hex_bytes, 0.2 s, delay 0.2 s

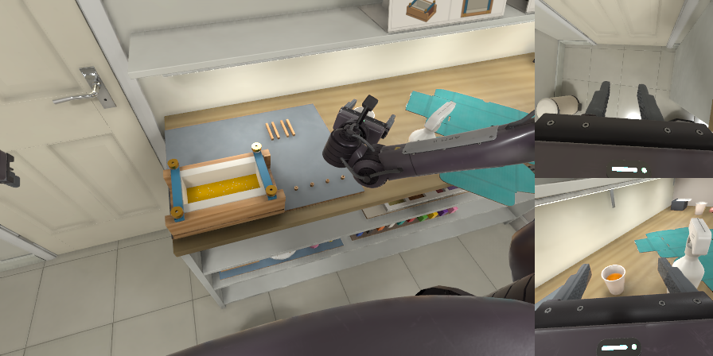R 277 454 548, 56 19 80, 82 1 -58, 96. L -502 396 277, -35 87 34, 92 26 29, 39. Base. Head -16 54. Camera 653, 0 81 59, 100 0 0

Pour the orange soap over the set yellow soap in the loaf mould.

66279E9708887777D220D7FE8037F9800800800A53800800800800800
